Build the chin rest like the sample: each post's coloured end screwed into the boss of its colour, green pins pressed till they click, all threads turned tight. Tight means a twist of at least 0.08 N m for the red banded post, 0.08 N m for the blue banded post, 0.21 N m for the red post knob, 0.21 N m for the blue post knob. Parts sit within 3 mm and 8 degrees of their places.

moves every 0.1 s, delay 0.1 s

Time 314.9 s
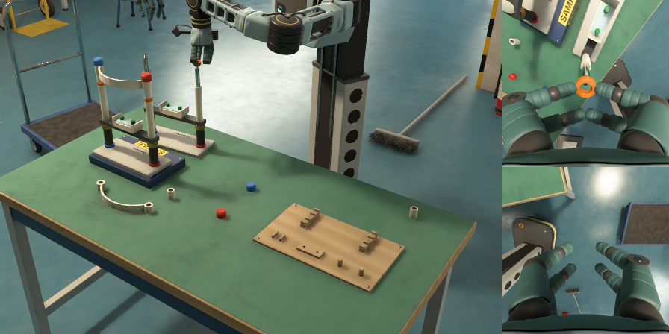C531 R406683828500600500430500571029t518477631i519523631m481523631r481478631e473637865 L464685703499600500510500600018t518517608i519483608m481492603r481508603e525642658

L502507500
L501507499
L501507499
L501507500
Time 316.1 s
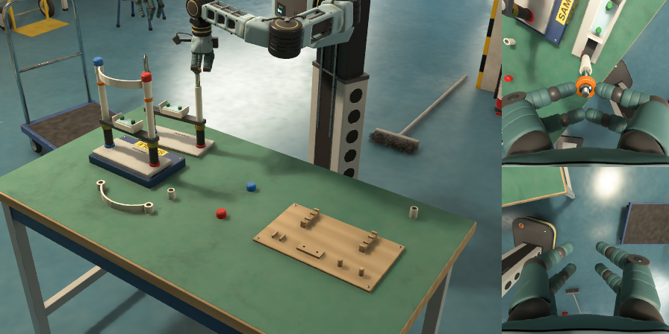C531 R406683828500600500430500571029t518477631i519523631m481523631r481478631e473637865 L464692703500600500510500600018t518517608i519483608m481492603r481508603e526645658

L502527499t500493497i500512492
L502521500
L502513500
hold
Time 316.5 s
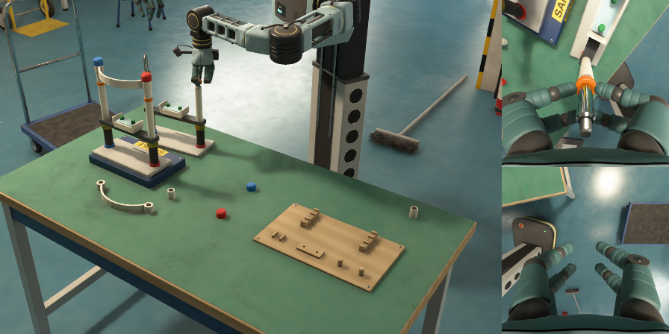C531 R406683828500600500430500571029t518477631i519523631m481523631r481478631e473637865 L464702703500600500510500600018t518518609i519483608m481492603r481508603e526649658

hold
hold
hold
Lt500496498i500506496
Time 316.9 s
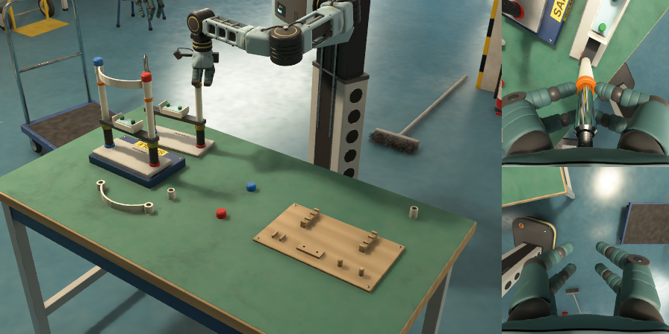C531 R406683828500600500430500571029t518477631i519523631m481523631r481478631e473637865 L464703703499600500510500600018t518518609i519483608m481492603r481508603e526650658

L501501500t500501500i500501500
Lt500502500i500498500m500498500r500502500
Lt500504500i500496500m500496501r500504501
Lt500507501i500492501m500487503r500513503
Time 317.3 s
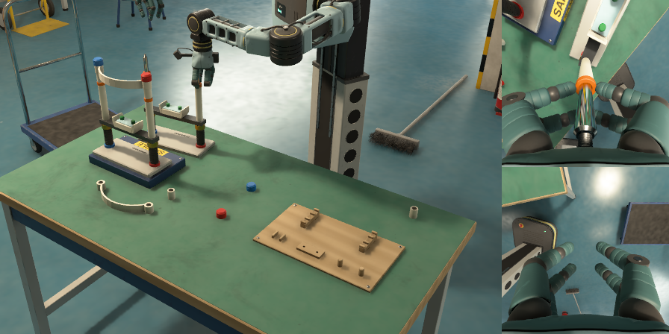C531 R406683828500600500430500571029t518477631i519523631m481523631r481478631e473637865 L464703703499600500510500600022t518519609i519481609m481492603r481508603e526650658

L502498499t500507502i500492502m500486505r500514505
L502489499t500503500i500496500m500488504r500512504
L502478499i500499500m500492503r500507503
L501466500r500504502
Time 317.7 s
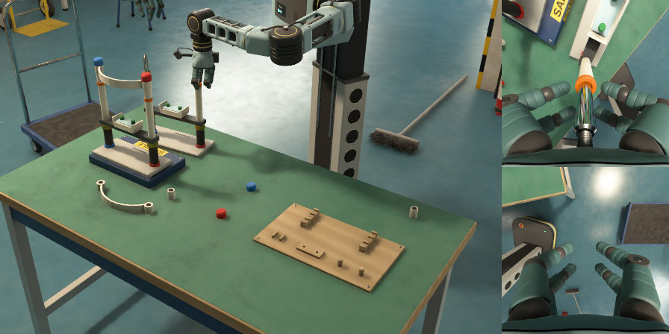C531 R406683828500600500430500571029t518477631i519523631m481523631r481478631e473637865 L464703703499600500510500600035t518526610i519474610m481479607r481521608e526650658

L501458500
L501454500m500499501
L502454499
L502459499
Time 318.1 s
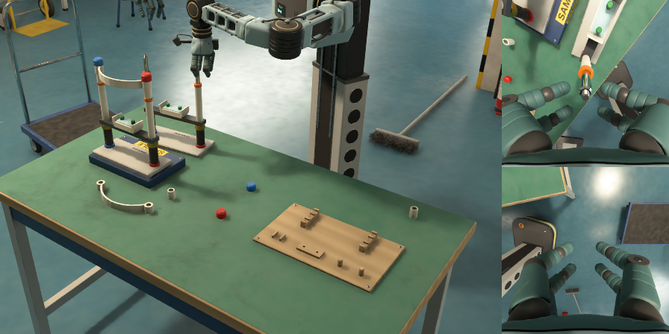C531 R406683828500600500430500571029t518477631i519523631m481523631r481478631e473637865 L464691703499600500510500600034t518525609i519475610m481475609r481524609e526644658

L502466499r500501500
L502478500
hold
hold
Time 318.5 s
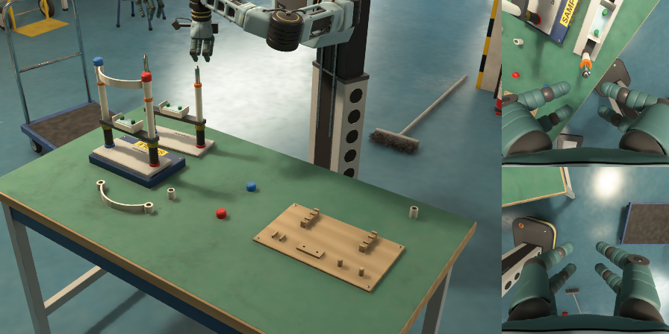C531 R406683828500600500430500571029t518477631i519523631m481523631r481478631e473637865 L464679703499600500510500600034t518525609i519475610m481475609r481525609e525639658

hold
hold
Lt500502503i500498503m500498503r500502503
Lt500511512i500490512m500489512r500511512
Lt500524520i500475520m500475520r500525520
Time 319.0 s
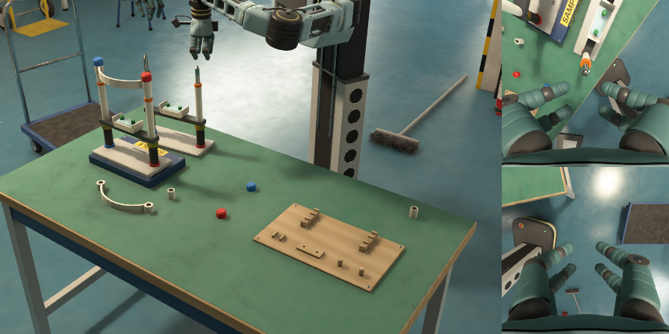C531 R406683828500600500430500571029t518477631i519523631m481523631r481478631e473637865 L464678703499600500510500600037t518527611i519473611m481474611r481526611e525639658

Lt500531518i500466518m500466518r500534518
Lt500528509i500471510m500471510r500529510
Lt500517502i500484503m500484503r500516503
Li500491500m500491500r500509500
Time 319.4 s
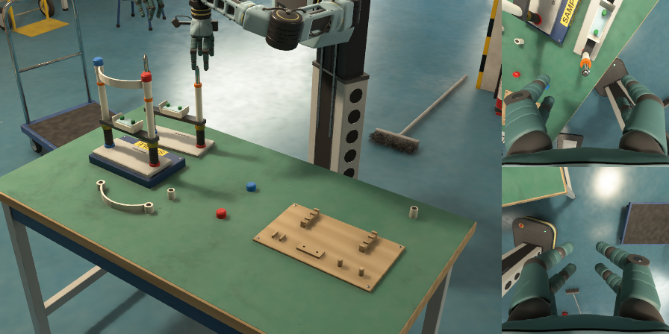C531 R406683828500600500430500571029t518477631i519523631m481523631r481478631e473637865 L464678703499600500510500600106t519561631i519440631m481440631r481560631e525639658

Li500496500m500496500r500504500
Lt500501500
L509502495t500488500i500512500m500512500r500487500
L523508486500498499500i500512500m500512500r500487500
L538513477500497497500t500489500i500511500m500511500r500489500
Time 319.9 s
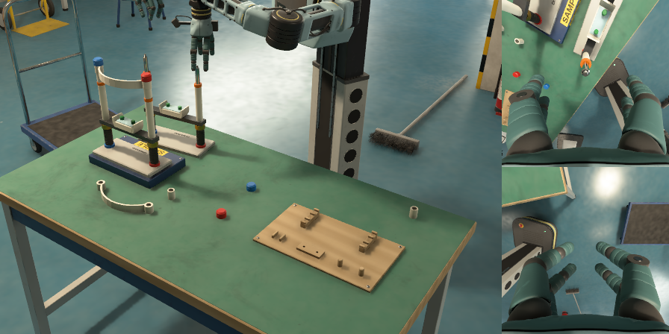C531 R406683828500600500430500571029t518477631i519523631m481523631r481478631e473637865 L465678703499600500510500600110t519563632i519436632m481437631r481563631e525639658

L549517471500496496500t500489499i500510499m500510499r500489499
L557520467500496495500t500489500i500510500m500511500r500489500
L564523464500496494500t500489500i500510500m500511500r500488500
L569525461500495494500t500488500i500511500m500512500r500488500
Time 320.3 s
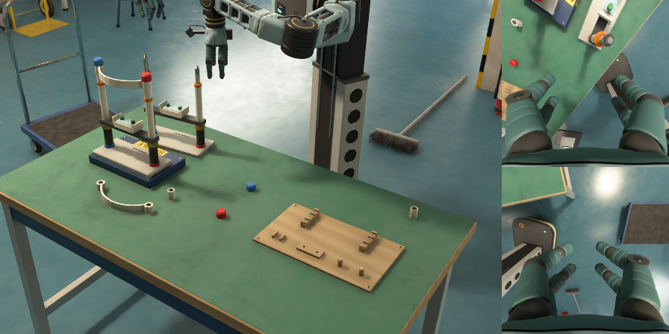C531 R407683828500600500430500571029t518477631i519523631m481523631r481478631e473637865 L478683694502600500506500600079t519547631i519451631m481451631r481548631e537642649

L572526459500495494500t500488500i500511500m500511500r500488500
L573527458500495493500t500488500i500511500m500511500r500488500e578504483
L573527458500495493500t500495500i500511500m500512500r500489500e579500491
L573526458501495493500t500495500i500506500m500505500r500495500e581496499
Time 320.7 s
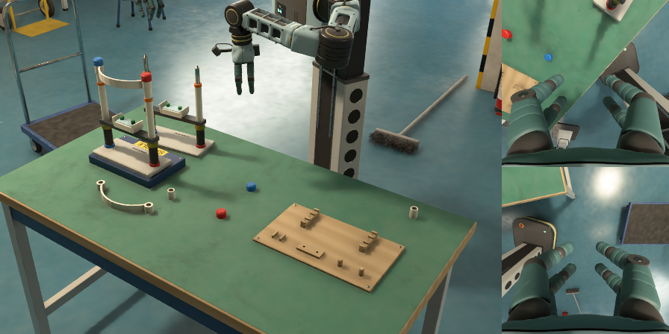C531 R406683828500600500430500571029t518477631i519523631m481523631r481478631e473637865 L500692681508600500501500600053t519532631i519463632m481464631r481534631e560645640

L573526459501495493500i500505500m500505500r500496500
L573526459501495493500i500503499m500503499r500497499
L573526459500495493500t500494499i500510498m500511498r500490498
L573527458500495493500t500499500i500503500m500502500r500499500
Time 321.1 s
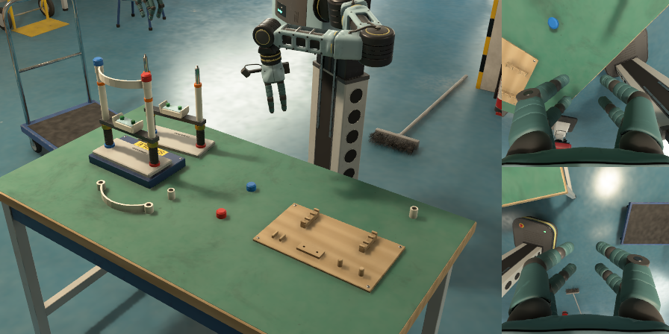C531 R407683828500600500430500571029t518477631i519523631m481523631r481478631e473637865 L523700667515599501495499600041t519528631i519470631m481471631r481528631e588644641

L573526458500495493500
L574526458500495493500
L573526458500495494500e546482533
L573526458500495494500e537485531
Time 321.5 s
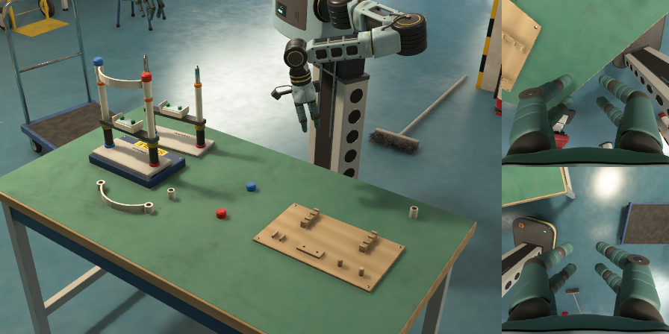C531 R407682828500600500430500571029t518477631i519523631m481523631r481478631e473637865 L547709653522598503489499599036t519526631i519474631m481474631r481526631e609638650

L573526458501495494500e529487527
L574527457501495494500e521489522
L574527457501495494500e514491516
L574527458500495493500e508494510
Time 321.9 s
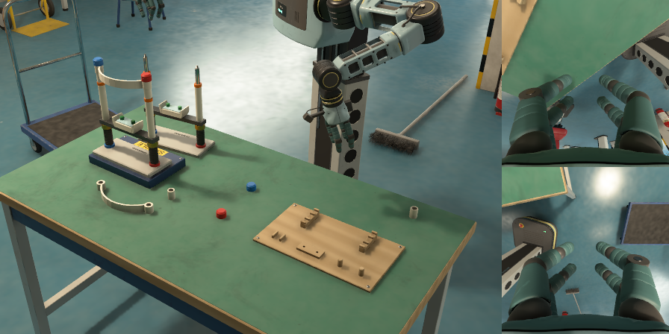C531 R407683828500600500430500571029t518477631i519523631m481523631r481478631e473637865 L570718639527596506483498599037t519527631i519473631m481474631r481527631e620634659

L573526458500495493500e504496505
L573526458500495494500
L573525458500495494500
L571526459500496494500
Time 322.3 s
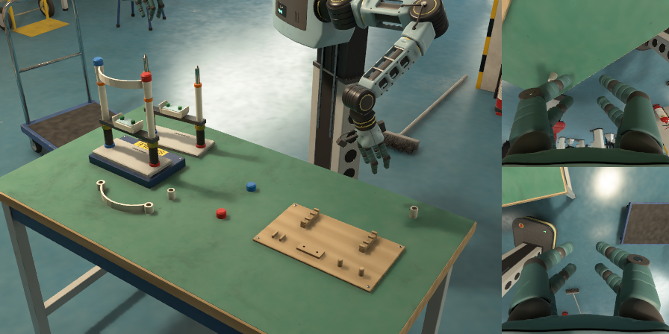C531 R407682828500600500430500571029t518477631i519523631m481523631r481478631e473637865 L593727625533594510477498597037t519527631i519473631m481473631r481527631e622632662

L568527460500496494500e489513487
L557529467500497495500
L540531477
L523527487499499498500
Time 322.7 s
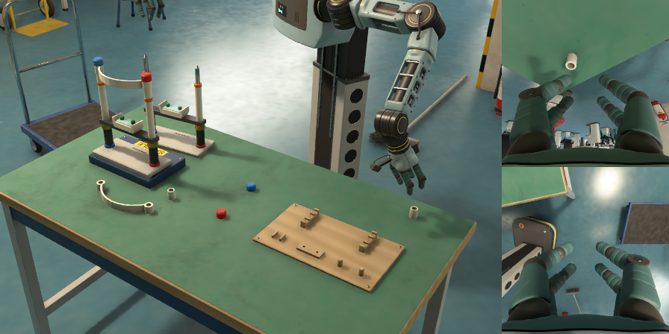C531 R407682828500600500430500571029t518477631i519523631m481523631r481478631e473637865 L615736613538591513471498596037t519527631i519473631m481473631r481527631e619636658

L510517493
hold
hold
hold
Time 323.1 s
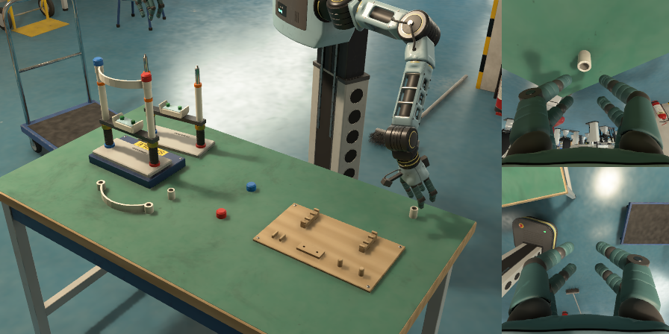C531 R407682828500600500430500571029t518477631i519523631m481523631r481478631e473637865 L620743609540591513470499596037t519527631i519473631m481473631r481527631e615639654

L501500501
hold
hold
L500500502
hold
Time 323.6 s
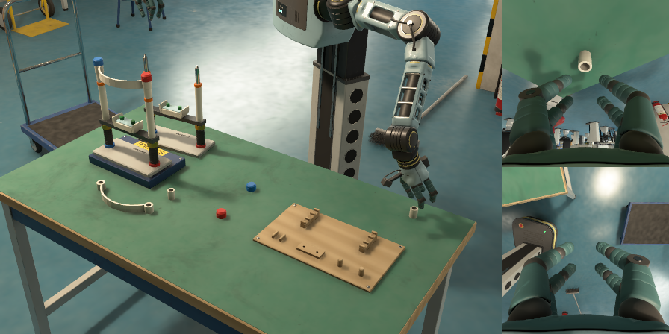C531 R407682828500600500430500571029t518477631i519523631m481523631r481478631e473637865 L620743609540591513471500596037t519527631i519473631m481473631r481527631e614639654

L500500502
hold
L501500501
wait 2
L501509500t500497499i500504499m500504499r500497499
L500518498500500499500t500493498i500511497m500511497r500490497
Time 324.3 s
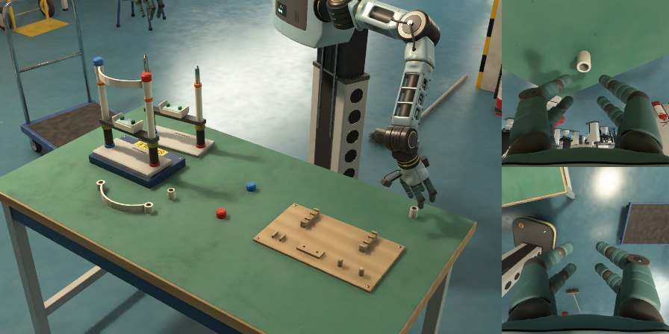C531 R407682828500600500430500571029t518477631i519523631m481523631r481478631e473637865 L620743609540591513471500596037t519527631i519473631m481473631r481527631e615639654

L500525498t500497499i500505499m500504499r500496499
L500524499t500493499i500510498m500510498r500490498
L500517500t500502501i500496501m500496501r500503501
hold
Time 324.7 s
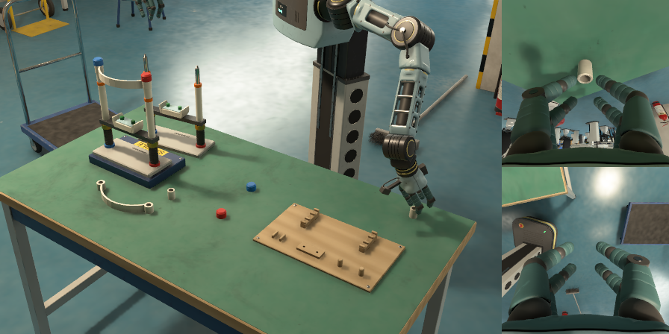C531 R407682828500600500430500571029t518477631i519523631m481523631r481478631e473637865 L620750609541590513471500596024t519521630i519481630m481481630r481520629e610642650

Lm500494502r500505502
hold
hold
hold
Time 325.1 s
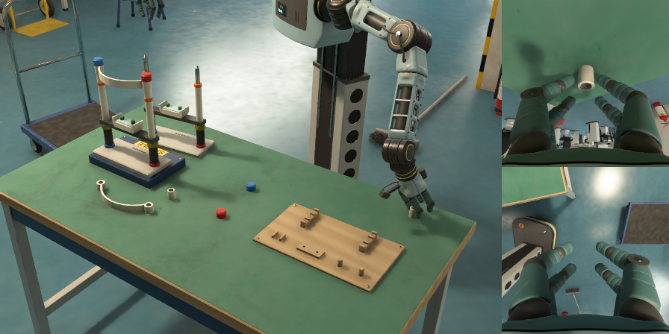C531 R407682828500600500430500571029t518477631i519523631m481523631r481478631e473637865 L620752609541590513471500596031t519524631i519477631m481476631r481523631e608643649

Lt500489500i500511500m500511500r500489500
L500501501t500494498i500509498m500510497r500490497
Lt500497500i500503500m500504500r500496500
Lt500500501i500501500m500503500r500497500
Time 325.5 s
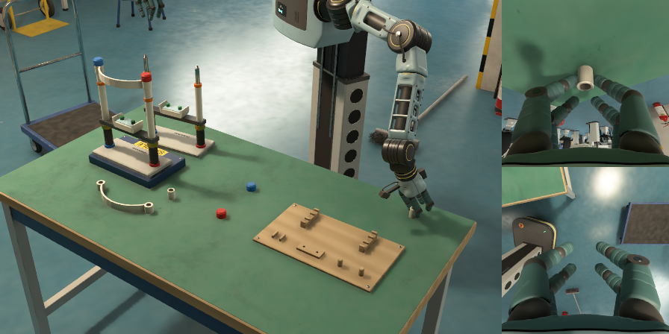C531 R407682828500600500430500571029t518477631i519523631m481523631r481478631e473637865 L620753609541590513471500596019t519518630i519483630m481484630r481516630e608643649

Lt500489497i500515495m500515495r500486495
Lt500479491i500529485m500529485r500472485
Lt500475487i500535479m500532479r500468479
L500497501t500478489i500533480m500522485r500478485
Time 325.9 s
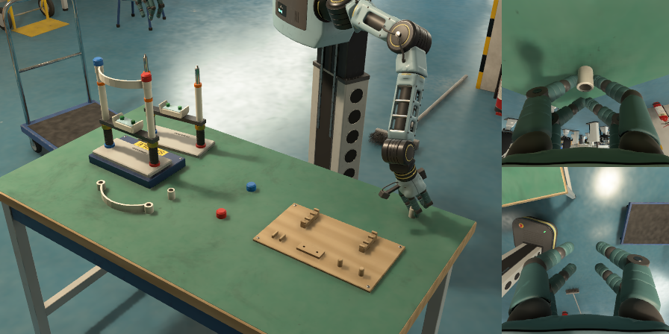C531 R407682828500600500430500571029t518477631i519523631m481523631r481478631e473637865 L620753609541590513471500596015t519515630i519484630m481495627r481505627e608643649

L497485503i500533481m500521486r500478487
L491471507500498500500t500479490i500532482m500521487r500479487
L474462516500494500500
L457460527500491500500t500480491i500532483m500520488r500480488
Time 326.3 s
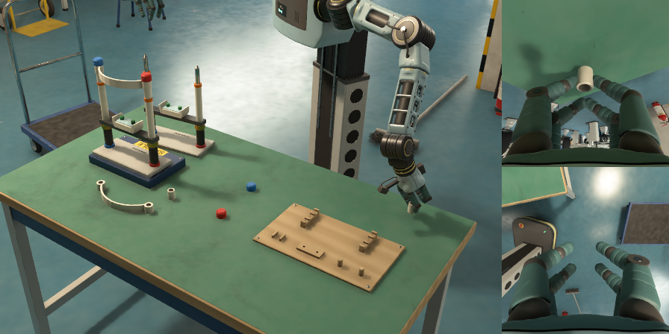C531 R407682828500600500430500571029t518477631i519523631m481523631r481478631e473637865 L618747610541590513470500595015t519515630i519484630m481495627r481505627e611641651

L442462535500488500500e518490515
L435464539500486500500
L432465540500485500500
L432465542501485500500t500481491i500531483m500519488r500481488
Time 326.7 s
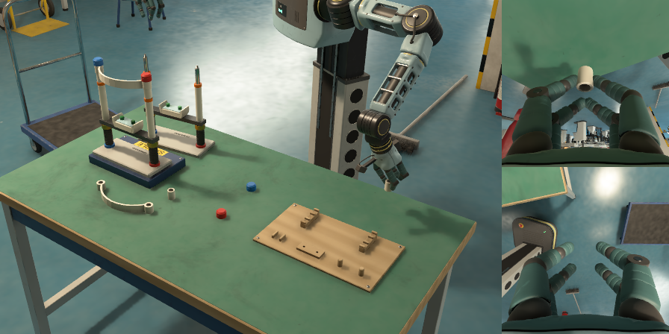C531 R407682828500600500430500571029t518477631i519523631m481523631r481478631e473637865 L600735621538591518457500590015t519515630i519484630m481495627r481505627e617637656

L432465542501485500500t500481492i500530484r500481489
L432466543501485500500m500519489
L432466543501485500500
L431466543501485500500r500482489
